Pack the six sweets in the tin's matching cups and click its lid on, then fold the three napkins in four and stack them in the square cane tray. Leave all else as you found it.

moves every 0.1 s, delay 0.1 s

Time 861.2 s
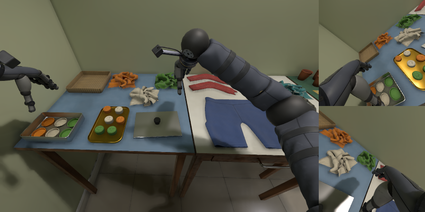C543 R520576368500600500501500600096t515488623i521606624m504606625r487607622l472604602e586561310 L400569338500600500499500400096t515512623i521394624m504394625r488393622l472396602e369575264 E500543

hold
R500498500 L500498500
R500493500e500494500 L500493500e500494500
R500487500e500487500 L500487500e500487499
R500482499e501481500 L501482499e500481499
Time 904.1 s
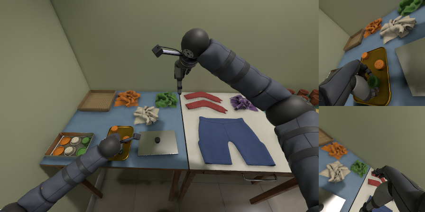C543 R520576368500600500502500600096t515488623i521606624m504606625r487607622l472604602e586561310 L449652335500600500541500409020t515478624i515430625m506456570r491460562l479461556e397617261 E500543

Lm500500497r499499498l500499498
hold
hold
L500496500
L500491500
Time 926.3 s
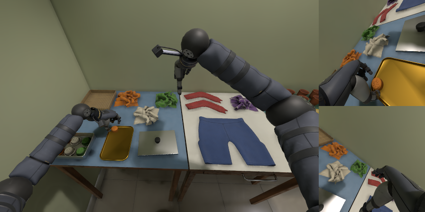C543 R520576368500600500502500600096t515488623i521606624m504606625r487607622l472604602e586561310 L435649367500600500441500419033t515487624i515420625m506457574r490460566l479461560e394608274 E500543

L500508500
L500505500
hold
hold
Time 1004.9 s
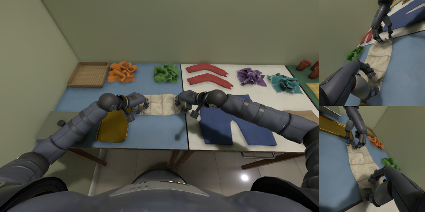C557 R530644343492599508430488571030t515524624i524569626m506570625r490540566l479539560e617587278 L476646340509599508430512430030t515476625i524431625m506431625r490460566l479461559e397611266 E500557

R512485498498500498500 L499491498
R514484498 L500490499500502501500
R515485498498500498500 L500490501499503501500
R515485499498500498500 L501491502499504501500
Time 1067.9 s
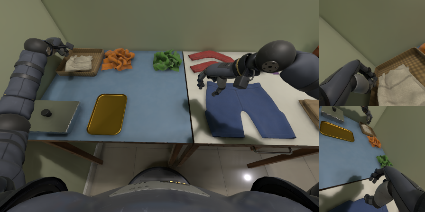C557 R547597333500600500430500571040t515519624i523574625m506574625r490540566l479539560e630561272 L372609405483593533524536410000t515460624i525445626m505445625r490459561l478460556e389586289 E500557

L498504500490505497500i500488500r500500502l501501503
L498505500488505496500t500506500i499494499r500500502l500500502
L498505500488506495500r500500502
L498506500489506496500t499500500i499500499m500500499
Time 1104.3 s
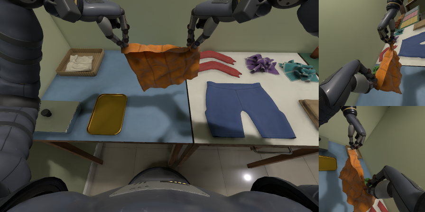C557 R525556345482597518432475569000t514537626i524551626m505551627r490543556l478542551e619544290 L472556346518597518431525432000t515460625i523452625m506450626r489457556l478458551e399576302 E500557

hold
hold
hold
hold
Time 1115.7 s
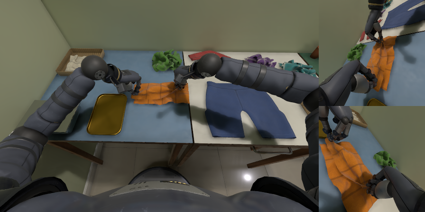C557 R523618355500600500450500587000t514537626i524551626m505551627r490543556l478542551e609566298 L472615343500600500429500430000t515459625i523452625m506450626r489457556l478458551e396600283 E500557

R504507496 L504509494
R504508497 L504511494
R503509498 L504512495
R502509499 L503510498
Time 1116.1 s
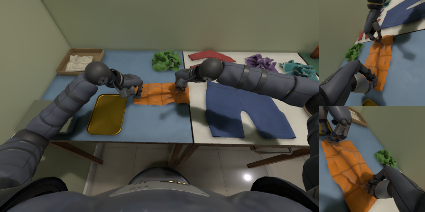C557 R525621354499600501450499587000t514537626i524551626m505551627r490543556l478542551e610568297 L474620341500600500429500430000t515459625i523452625m506450626r489457556l478458551e397602281 E500557

R501507500 L502508499
R500504500 L501506499
R500503499 L500503500
Re501498500
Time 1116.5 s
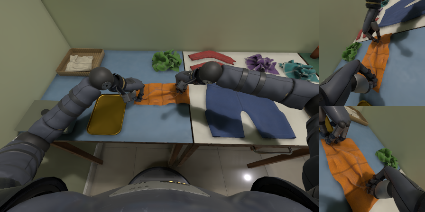C557 R525623354499600501450498587000t514537626i524551626m505551627r490543556l478542551e610569296 L475623341500600500429500430000t515459625i523452625m506450626r489457556l478458551e397603280 E500557

R501502500500501500500 L500501500
hold
hold
hold
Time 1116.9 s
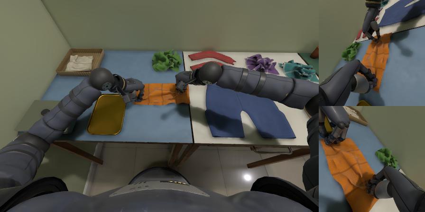C557 R525623354499600501451498587000t514537626i524551626m505551627r490543556l478542551e610568296 L475623341500600500429500430000t515459625i523452625m506450626r489457556l478458551e397603280 E500557

R501503499t502520493m501490495
R502503497t501509496i499502499m501500497r500499502l500499501
R502502496t500488499i501519501m502519500r500498506l501499503
R502502496t500474499i500528500m500531500l501498507
R502501497t500469499i501529499m500526499l501499505
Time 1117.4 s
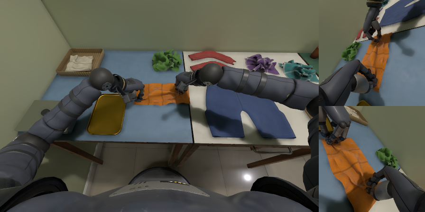C557 R526624352499600501451498587021t515530625i525566627m507566626r490541561l479540554e611569296 L474623341500600500429500430000t515459625i523452625m506450626r489457556l478458551e397603280 E500557

R502501497t500474499i498523498m499522498r500500502
R502501498t500483498i499510499m499513498r500500502l500500502
R502500498t500489498i499502500m500505500r500500502
R501500497m500499500r500500502l500500502
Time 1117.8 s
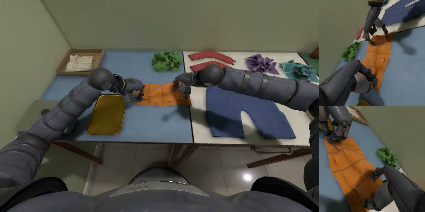C557 R526624351499600501451499587069t515503623i523586625m506588625r490541563l479539558e612569295 L475623340500600500429500430000t515459625i523452625m506450626r489457556l478458551e397603280 E500557

R501500497t500506500i500498500r500500502
R501500497t500515501i500496500m500496500r500500499l500500499
R502500497t501520501i500494500m500494500r500500497l501500497
R502500497t501517500i500494500
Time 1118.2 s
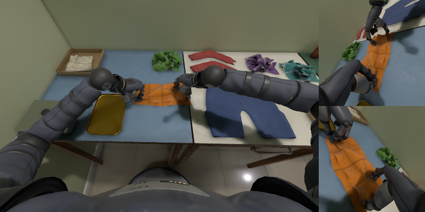C557 R527624350499600501451498587055t515513624i523582625m506583625r490541563l478539558e613569294 L475623341500600500429500430000t515459625i523452625m506450626r489457556l478458551e397603280 E500557

R502500498i500494500m500495500r500500497l501501498
R502500498t500505500i500495500m500495500r500500497l501500498
R501500497t500501500i500496500l500500498
R501500497t499499500i500497500m500497500r500501498l500500498
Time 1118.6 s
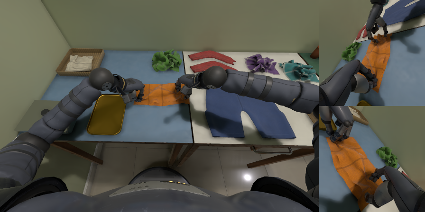C557 R528624349499600501451498587038t516523624i523575625m506577625r490541560l479540555e614568293 L475623340500600500429500430000t515459625i523452625m506450626r489457556l478458551e397603280 E500557

R501500497i500498500m500498500
R502500497r500501501l500500501
R502500497t500499501r500500502
R502500498t500499501r500499503l500500502
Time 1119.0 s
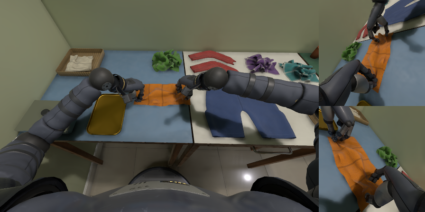C557 R528624347499600501451498587037t515522624i523573625m506575625r490541560l479540555e615568292 L475623341500600500429500430000t515459625i523452625m506450626r489457556l478458551e397603280 E500557

R501500498r500499503l500500502
R501501498i500499500m500499500
Rr500500502l501499502
hold
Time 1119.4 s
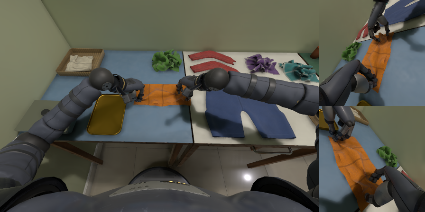C557 R529624347499600501451498587036t515522624i523572625m506574625r490540564l479539558e615568292 L475623341500600500429500430000t515459625i523452625m506450626r489457556l478458551e397603280 E500557

hold
R501500499t500498500i500501500m500501500r500500501l500500501
R501500498t500492500i500506500m500506500r500500501
R501500497t500487500i500512500m500511500r500500502l500500501
R501500497t500486500i500513500m500511500l500500501
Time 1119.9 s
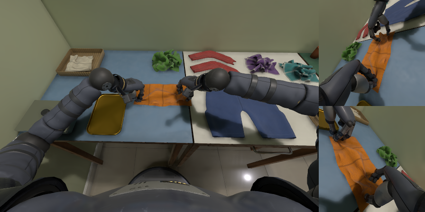C557 R529624346499600501451498587047t515517624i523578625m506579625r490540565l479539559e616568291 L475623340500600500429500430000t515459625i523452625m506450626r489457556l478458551e397603280 E500557

R502500498t500488500l500500501
R502500498t500491500
R501500497
R501500497
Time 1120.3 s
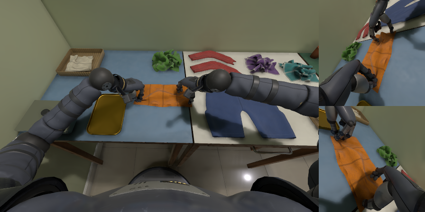C557 R530624345499600501451498587068t515504624i523587625m506586625r490540566l479539559e616568290 L475623341500600500429500430000t515459625i523452625m506450626r489457556l478458551e397603280 E500557

R501500497
R501500498i500499500m500499500
R501500499t500506500i500497500m500497500r500500499l500500499
Rt500511500i500495500m500496500r500500497l501500497
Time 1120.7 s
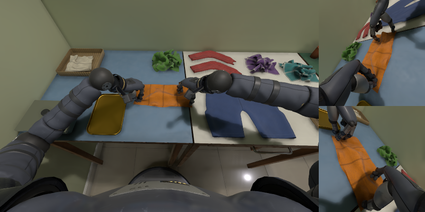C557 R530624344499600501451498587067t515504624i523586625m506586625r490540566l479539559e617568289 L475623341500600500429500430000t515459625i523452625m506450626r489457556l478458551e397603280 E500557

Rm500496500
Ri500496500m500496500r500500497
Ri500497500m500496500r500500497l500500498
Ri500497500
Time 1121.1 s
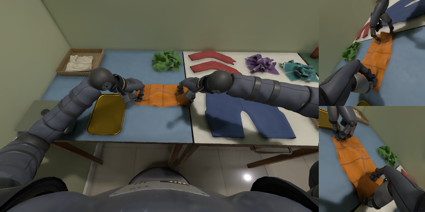C557 R530624344499600501451498587052t515513624i523580625m506580625r491540562l479539556e617568289 L475623341500600500429500430000t515459625i523452625m506450626r489457556l478458551e397603280 E500557

Rm500498500
R500499500r499501500l500501500 Lt501491497i500502499m500504497r500501501l500501501
R500496500t500498500i500502500m500502500r500500502l500500501 L500499500t500502499i501492501m500494499r500500503l500500503
R500494500t500496500i500505500m500505500r500501504l500500504 Lt500513500i502484501m500484500r501502508l501502504
R500494500m500505500 Lt500517500i501485500m500484499r501502508l501502507
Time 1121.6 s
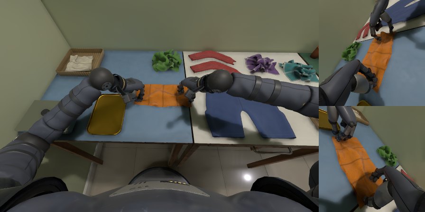C557 R530622344499600501451498587054t515512624i523581625m506581625r490541563l479539557e617568289 L474623340500600500429500430002t515461624i524446625m506444625r490458559l478459553e397603280 E500557

R500495500t500497500r500500502l500500502 Lt500515500i500485500m500486500r500502506
R500495500r500499502l500500501 Li499491500m500494500r500501503
R500494499 L500499500r500500502l500500502
R500494499 L500497500r500500501
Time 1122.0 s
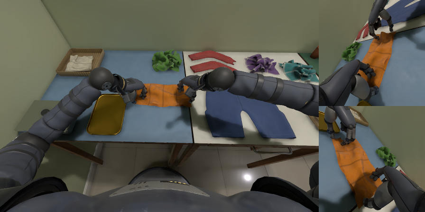C557 R530620344499600501451498587059t515510624i523584625m506584625r490540566l478539559e617567289 L475623340500600500429500430030t515476624i524431625m506431625r490460565l478461559e397603280 E500557

R500495500
L500499500
Lt500499500
hold
Rt500501500i500499500 Lt500501500i500499500m500499500
R500498500t500505500i500495500m500495500 L500497500t500510500i500490500m500490500
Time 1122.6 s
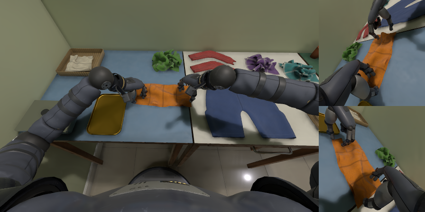C557 R531619344499600501451498587059t515510624i523584625m506584625r490540566l478539559e617566290 L474622341500600500429500430030t515476624i524430625m506431625r490460566l478461560e397603280 E500557

R499495501 L500491501500502500500t500515500i500485500m500485500
R498492502500502500500t500505500i500495500 L501485503500503500500
R498489502499503499500t500504500i500495500m500495500e497493506 L501481506500504500500
R496488503499503499500t500504500i500495500e496491508 L502483508500507500500
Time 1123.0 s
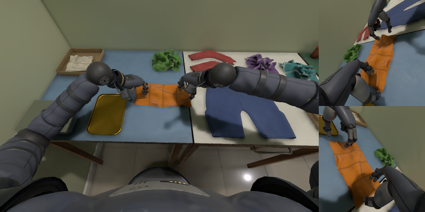C557 R530615345500600501453499588048t515515624i523578625m506578625r490540566l478539559e616564291 L475616342500600500426500433059t515490624i524416625m507416625r490460566l478461560e397600284 E500557

R494489505499503500500t500504500m500496500e493495509 L502489509500511500500
R493492506499504500500m500499500 L503493511500514500500
R492496507500506500500t500510498i500495499m500496499r500500498l500500498 L504493513500514500500
R491498507501508500500t500503500i500498500m500499500r499500500l501500500 L505494514500514500500
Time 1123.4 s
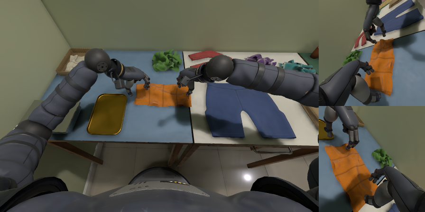C557 R527612347500600500459500591039t515520624i523573625m506575625r490540566l478539559e613563295 L476612347500600500415500448060t515491624i524416625m507416625r490460566l478461560e400596290 E500557

R490499507500508500500t500499500i500501500 L505495514500514500500
R489499508500507500500r500500501l500500501 L505496514500513500500
R489499509500507500500l500500501 L505496514500513500500
R489499509500507500500 L505498515500514500500
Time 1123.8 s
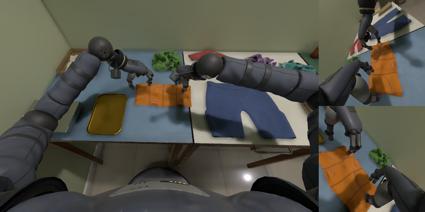C557 R522611351499600500471500596040t515519624i523574625m506574625r490540566l479539559e607565300 L479610354500600500405500470060t515491624i524416625m507416625r490460566l478461560e405593297 E500557

R488499508500507500500 L506500515500514500500
R488499508500507499500 L507500515500513500500
R488499509500507499500 L506501515500513500500
R490499507500506500500 L505501513500512500500
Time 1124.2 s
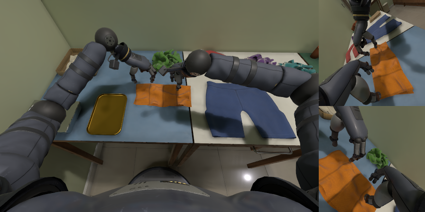C557 R517611355500600500481500598040t515519624i523574625m506574625r490540566l479539560e599566306 L481610360500600499401500488060t515491624i524416625m507416625r490460566l478461560e412589303 E500557

R492499506501505500500 L504501511501510500500
R494499504501504500500 L503501508501507500500
R496499502 L502501504500504500500
R498500501500501500500 L501500502500502500500
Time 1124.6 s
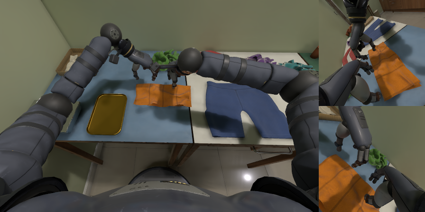C557 R514611357500600500486500599040t515519624i523574625m506574625r490540566l479539560e596566308 L483611364500600500400500500060t515491624i524416625m507416625r490460566l478461560e416587306 E500557

hold
R500500500
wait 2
R500501499
R500502499 L500502499
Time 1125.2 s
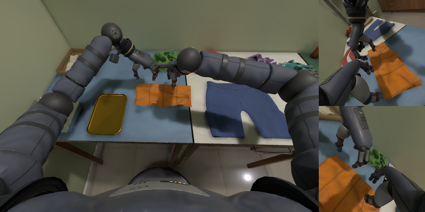C557 R514611357500600500487500599040t515519624i523574625m506574625r490540566l479539560e595566308 L483611364500600500400500500060t515491624i524416625m507416625r490460566l478461560e416587307 E500557

R501506498500501500500 L500506499
R501510498500502500500 L500510498
R501513497500503500500e500504499 L500512497
R501514497500503500500 L501514497
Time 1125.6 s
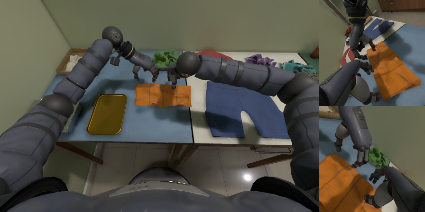C557 R514615356500600500490500599040t515519624i523574625m506574625r490540566l479539560e595568308 L483615363500600500400500500060t515491624i524416625m507416625r490460566l478461560e416589305 E500557

R501515497500502500500 L500516498
R501516498 L500516499
R501515499500501500500 L500514499
R500512500 L500512499
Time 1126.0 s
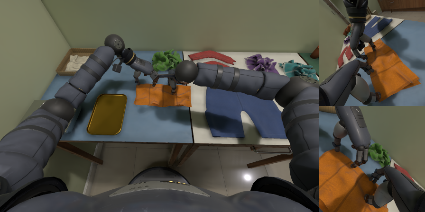C557 R515622355500600500492500600040t515519624i523574625m506574625r490540566l479539560e595571307 L483622363500600500400500500060t515491624i524416625m507416625r490460566l478461560e416592303 E500557

R500508500 L500508500
R500505500 L500505500
hold
hold
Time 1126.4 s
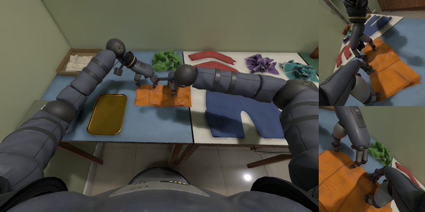C557 R515624355500600500492500600040t515519624i523574625m506574625r490540566l479539560e595573307 L483624363500600500400500500060t515491624i524416625m506416625r490460566l478461560e416593303 E500557

hold
R500499500t500505500i500496500m500496500 L500500500
R501497500 L500498500t500500501
R501491500t500501500i501500500m501500500 L500495500
R502486500t501511498i500496499m500496499r500500499l500500499 L500492500
R505484499t501520495i499491498m500491497r500500497l501500497 L500490500
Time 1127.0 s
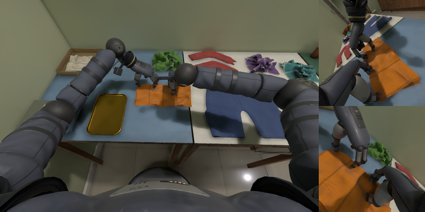C557 R515621355500600500492500600034t515523624i524572625m506571625r490540566l479539560e595571307 L483623362500600500400500500060t515491625i524416625m506416625r490460566l478461560e416592303 E500557

R509485499t502521494i499489498m500490497 L500489500
R515489499500501500500t499493502i500502501m500502501r500500501l500500501e513490495 L500489499
R519494499l500500502 L500489498
R519497499500501500500 L500489497
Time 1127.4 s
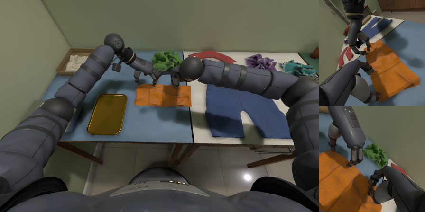C557 R520616355500600500493500600016t516535622i523566624m506565624r490540564l479539558e601568304 L483618362500600500400500500060t515491625i524416625m506416625r490460566l478461560e415590304 E500557

R512498500
hold
R500500500t500499500 L500500500
L500500500
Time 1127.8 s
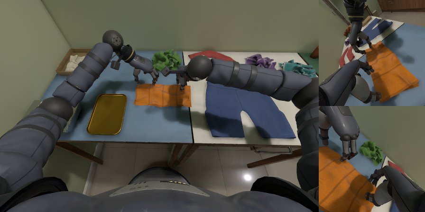C557 R524615355500600500494500600030t515524625i523570625m506569625r490540566l479539559e603567303 L483616362500600500400500500060t515491625i524416625m506416625r490460566l478461560e415590304 E500557

R501500500
R503500500
R507500500
R511499499500501500500
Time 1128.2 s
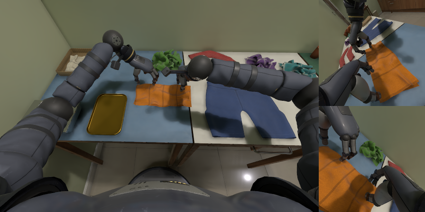C557 R525615355500600500494500600031t515524624i523570625m506569625r490540566l479539559e604567302 L483616362500600500400500500060t515491625i524416625m506416625r490460566l478461560e415590304 E500557

R513502499
R513507499500501500500
R509512499
R504516500
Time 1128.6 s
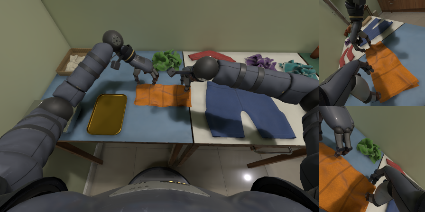C557 R531617354500600500495500600031t515524624i523570625m506569625r490540566l479539559e608568299 L483616362500600500400500500060t515491625i524416625m506416625r490460566l478461560e415590304 E500557

R501515500
R500512500
R500508500
R500505500
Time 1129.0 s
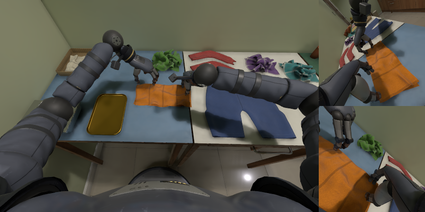C557 R531623354500600500495500600031t515524624i523570625m506569625r490540566l479539559e608571298 L483616362500600500400500500060t515491625i524416625m506416625r490460566l478461560e415590304 E500557

R500503500
hold
hold
R500499500t501495500i500505500m500505500 L501499499
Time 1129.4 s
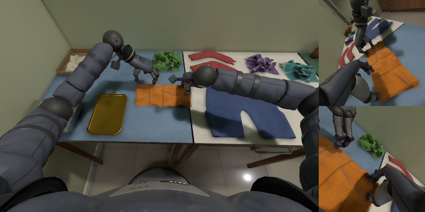C557 R531624355500600500495500600031t514524624i523570625m506569625r490540566l479539559e608571298 L483616362500600500400500500060t515491625i524416625m506416625r490460566l478461560e415590304 E500557

R500495499t501494500 L503498497
R500488499500499500500 L506496495
R501481499500498500500t500498500i500501500e504488501 L508495492
R503476499500498500500 L511493490
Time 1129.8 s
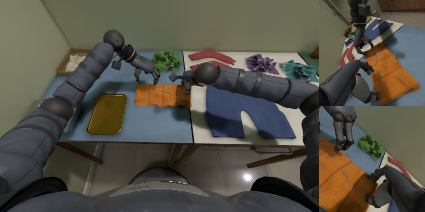C557 R532619354500600500493500600041t515518624i523575625m506574625r490540566l479539559e609568298 L485614359500600500400500500060t515491625i524416625m506416625r490460566l478461560e415590304 E500557

R505474497500498500500t500501500 L512493489
R509477495500494500500 L513493489
R512481493500490500500 L514495489
R515482491500488500500 L516496490
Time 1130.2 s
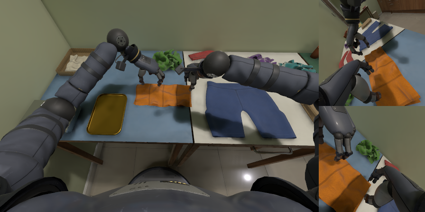C557 R535609352500600500484500599040t515519624i523574625m506574625r490540566l479539559e614563295 L491611355500600500400500500060t515491625i524416625m506416625r490460566l478461560e417591304 E500557

R517482490499488500500 L517497491
R518482490499488500500 L516499491
R517482490500488500500 L516500492
R515485491500490500500 L514500493
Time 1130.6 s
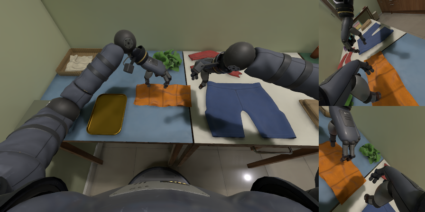C557 R543601348500600500466500594040t515519624i523574625m506574625r490540566l479539559e622558286 L498611351500600500400500500060t515491625i524416625m506416625r490460566l478461560e420592305 E500557

R512488493500493500500 L511500495
R508492496500495500500 L507500497
R504495498500497500500 L503500498
L501500499
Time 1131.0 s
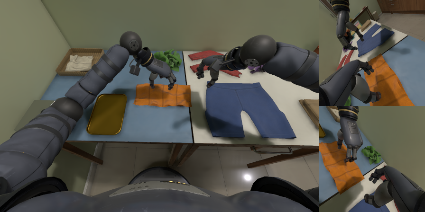C557 R547597346500600500458500591040t515519624i523574625m506574625r490540566l479539559e625555281 L502610349499600500400499500060t515491625i524416625m506416625r490460566l478461560e422592306 E500557

hold
hold
L500501500500501499500
L501504500
L502508500
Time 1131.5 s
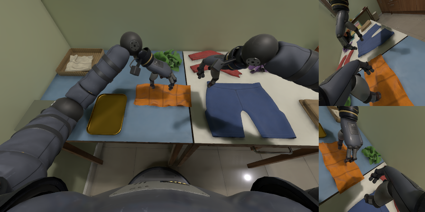C557 R547597346500600500458500591040t515519624i523574625m506574625r490540566l479539559e626555281 L502611349500600500400500501060t515491625i524416625m506416625r490460566l478461560e422592305 E500557

L503511499500501500500
L503513499
L503515500500502500500
L503516500
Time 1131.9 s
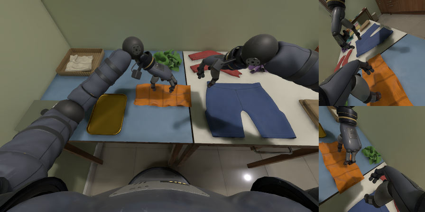C557 R547597346500600500459500591040t515519624i523574625m506574625r490540566l479539559e626555281 L503616349500600500400500502060t515491625i524416625m506416625r490460566l478461560e423595304 E500557

L502516499
L500513499
L499510500
L500507500
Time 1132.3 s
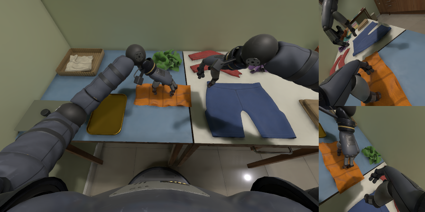C557 R547597346500600500458500591040t515519624i523574625m506574625r490540566l479539559e626555281 L504623349500600500400500504060t515491625i524416625m506416625r490460566l478461560e424597302 E500557

L500504500
L500502500
Lt500498500i500502500m500502500
Lt500494500i500504500m500504500r500500498l501500498
Lt500493500r500500497
